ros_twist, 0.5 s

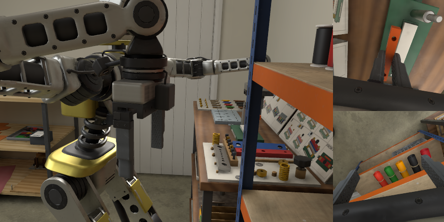R 291 -391 221, 0 0 -100, 0 100 0, 110. L 438 453 106, 0 0 -100, -96 -27 0, 13. Base. Camera 464 -788 399, -31 92 -24, 94 33 2

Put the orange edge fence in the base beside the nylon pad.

right_twist: {linear: {x: 0.000, y: 0.000, z: 0.000}, angular: {x: 0.00, y: 0.00, z: 0.00}}
right_gripper: {position: 0.110}
left_twist: {linear: {x: 0.001, y: 0.002, z: -0.079}, angular: {x: 0.00, y: 0.00, z: 0.00}}
left_gripper: {position: 0.000}
cmd_vel: {linear: {x: 0.000, y: 0.000}, angular: {z: 0.000}}
